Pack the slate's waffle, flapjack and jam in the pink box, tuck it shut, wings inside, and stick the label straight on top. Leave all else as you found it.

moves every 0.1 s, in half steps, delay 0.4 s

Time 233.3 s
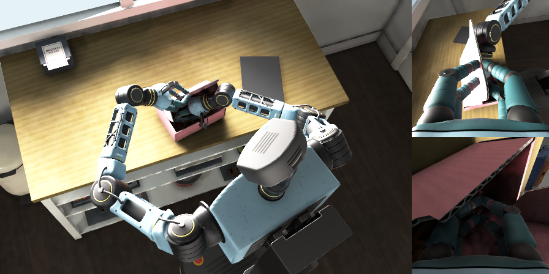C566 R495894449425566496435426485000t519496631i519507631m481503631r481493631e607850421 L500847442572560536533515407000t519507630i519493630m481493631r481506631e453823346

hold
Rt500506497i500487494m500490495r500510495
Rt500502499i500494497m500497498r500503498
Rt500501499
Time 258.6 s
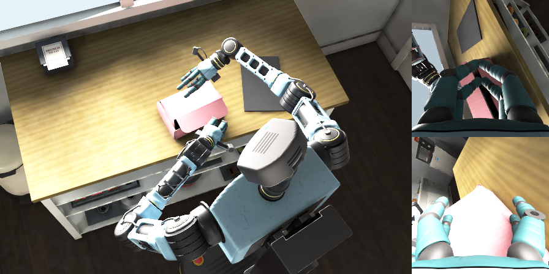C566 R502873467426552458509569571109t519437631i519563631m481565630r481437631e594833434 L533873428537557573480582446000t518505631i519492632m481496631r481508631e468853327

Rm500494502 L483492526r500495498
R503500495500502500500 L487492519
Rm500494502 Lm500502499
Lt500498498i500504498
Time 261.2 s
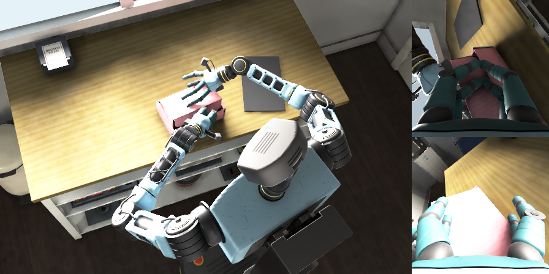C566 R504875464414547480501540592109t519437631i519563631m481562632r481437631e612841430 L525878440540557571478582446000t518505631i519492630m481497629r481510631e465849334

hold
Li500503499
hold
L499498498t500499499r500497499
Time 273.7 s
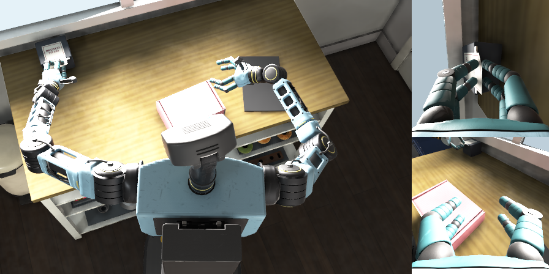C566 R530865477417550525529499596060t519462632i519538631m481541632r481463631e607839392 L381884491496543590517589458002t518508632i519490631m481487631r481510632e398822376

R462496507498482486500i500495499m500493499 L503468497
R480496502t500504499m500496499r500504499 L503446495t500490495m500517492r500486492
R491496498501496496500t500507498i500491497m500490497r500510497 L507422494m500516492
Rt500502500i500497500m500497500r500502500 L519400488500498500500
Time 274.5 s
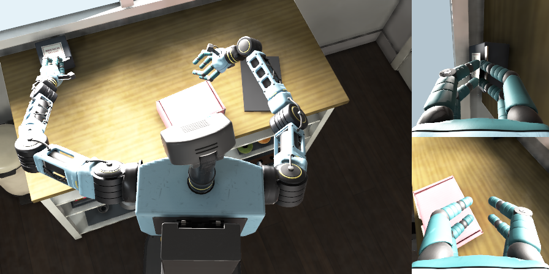C566 R514865481425567501501500600023t519481630i519520630m481521630r481480630e584827409 L380876491496544590517589458000t518505630i519493630m481491630r481503629e395817374

L639482454500498500500
L643488453500498500500
L645492455500498500500
L645492455499498498500e507518510
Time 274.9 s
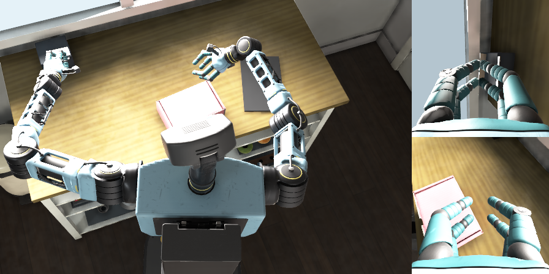C566 R514865481426567501501500600025t519479631i519520631m481521631r481479631e584827409 L389864488495545589518588457000t518505630i519493630m481491630r481503629e391812367

L645494455499498498500e510520520
R501498498 L644494453498498499500e517530528
L643494453498498499500e523540535
L643494453498498499500e531550541
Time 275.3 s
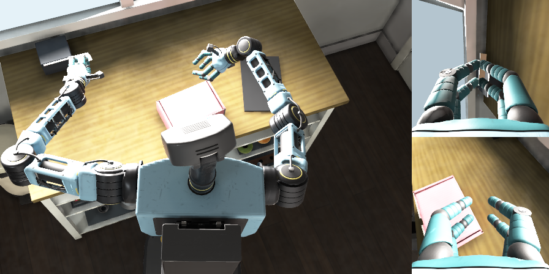C566 R514865481426567501501500600026t519479631i519521631m481521631r481479631e584827409 L411862481493545589518588456000t518505630i519493630m481491630r481503629e391814363

L644496453498498499500e540556549
L644496453498496499500i500518490r500488493e550564556
L644494453e560566561
L644494453498496499500
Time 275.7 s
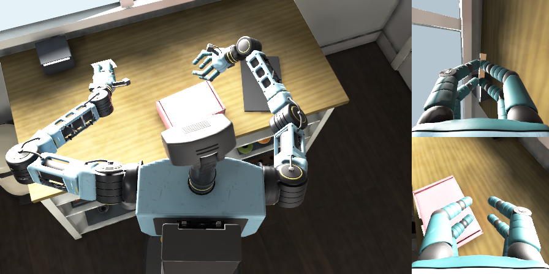C566 R514865481426567501501500600026t519479631i519521631m481521631r481479631e584827410 L434861474492546588520588456000t518505630i519493630m481491630r481503629e392818366

L643494453
L643494453498498499500
L643494453498498499500e604562563
L644494453498498499500e615554562
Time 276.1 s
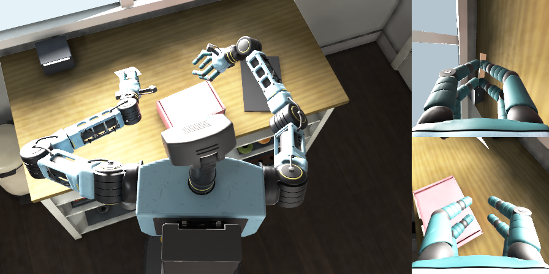C566 R514865481426567501501500600026t519479631i519521631m481521631r481479631e584827410 L456861467491548587521587455000t518505630i519493630m481491630r481503629e399827374

L643494453498498499500e624546557
L641496454498498499500e627540548
L631494457498498499500e624532538
L606494464e604522527
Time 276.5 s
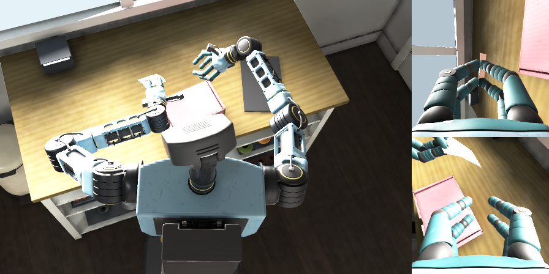C566 R514865481426567501501500600026t519479631i519521631m481521631r481479631e584827410 L479860460490549587522586454000t518505630i519493630m481491630r481503629e413838384

L577496473499498498500e576512517
L545498482
hold
hold
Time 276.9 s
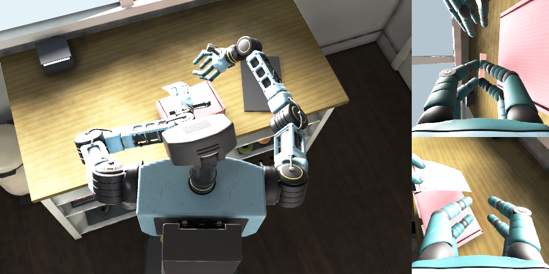C566 R514865482426567501501500600026t519479631i519521631m481521631r481479631e584827410 L501859453489550586524585453000t518505630i519493630m481491630r481503629e433845392

Lr500489494
hold
hold
hold
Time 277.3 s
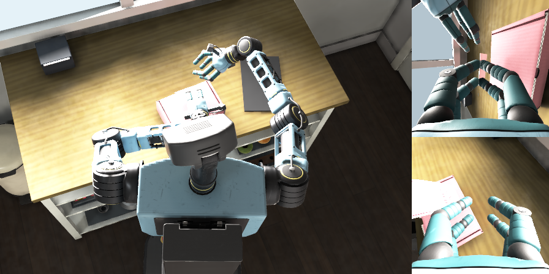C566 R514865481426567501501500600026t519479631i519521631m481521631r481479631e584827410 L511859449488550586525585453000t518505630i519493630m481491630r481503629e443847394

hold
R499498496 L498500499
hold
hold
R499498496
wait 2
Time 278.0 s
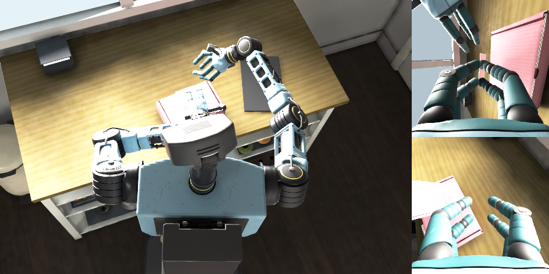C566 R514865481426567501501500600026t519479631i519521631m481521631r481479631e584827409 L511859449488551586525585453000t518505630i519493630m481491630r481503629e443847394

L498506499
L496516501t500491496i500519489
L497532503501498502500
R499498496 L498544501
R493502492 L502548493
R485506486 L506546486500498500500
R471516471 L510542478
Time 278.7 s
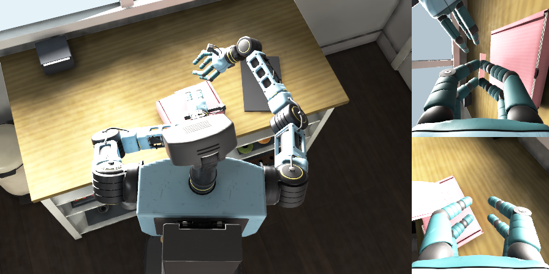C566 R514865481426567501501500600026t519479631i519521631m481521631r481479631e584827409 L510860450488551586525585453000t518505630i519493630m481491630r481503629e442847394

R459524460 L512542476
R447530449500498500500 L510542478
R442532446 L509540481
R445536450 L506534486e503506495
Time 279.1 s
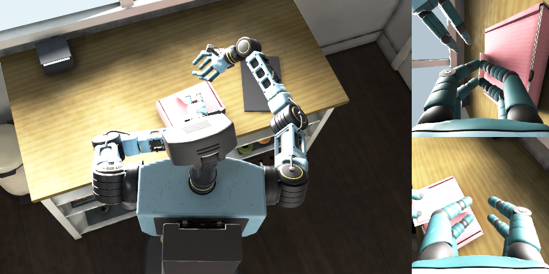C566 R513865481426567501501500600026t519479631i519521631m481521631r481479631e584827409 L510867449487550585525585454000t518505630i519494630m481491630r481503629e443849392

R454542457e493522490 L503524489
R470542469 L502514493
R482538480
R492530488
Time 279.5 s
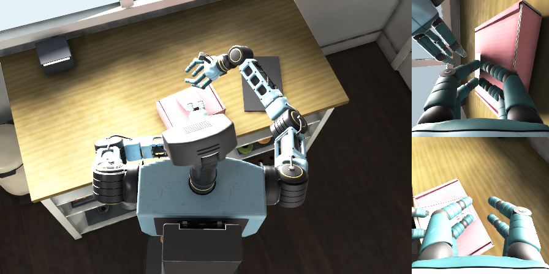C566 R506870474426567501501500600026t519479631i519521631m481521631r481479631e584832407 L512874446487550585525585454000t518505630i519494630m481491630r481503629e444852389

R496522493
hold
R499512496
hold
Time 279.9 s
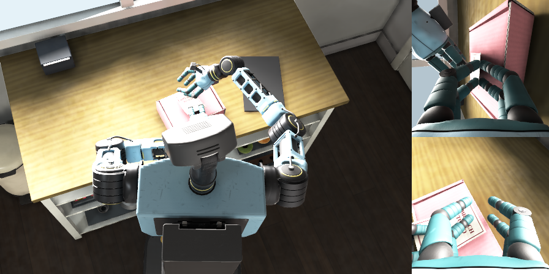C566 R500876469426567500500500600026t519479631i519521631m481521631r481479631e584835405 L513877445487550585525585454000t518505630i519494630m481491630r481503629e444852389

Rr500498502
hold
Rr500497502
Rr500497502 Lt500496498i500510495m500508496r500494497
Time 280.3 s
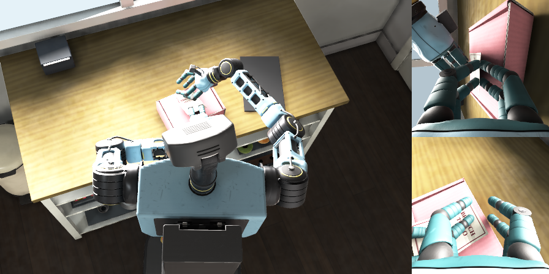C566 R499878468425567500500500600026t519479631i519521631m481521631r481480630e583836405 L513877445487550585525585454000t518505630i519494630m481492630r481504629e444852389

Lt501500500i500499500m500499500r500501500
Rr500496503 Lt500502500i500498500m500498500r500502500
Lt500504500i500496500m500496500r500504500
Rr500495503 Lt500510500i500492500m500492500r500509500
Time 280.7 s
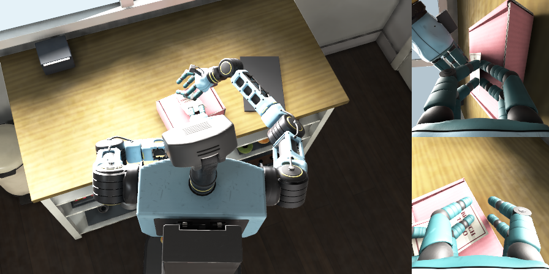C566 R500878468426567500500500600026t519479631i519521631m481521631r481481630e583836405 L513877445487550585525585454000t518505630i519494630m481492630r481504629e444852389

Lt500511500m500494501r500511501
Lt500510500r500511501
Rr500494502 Lt500507500r500509501
Lt500504501m500499501r500507502
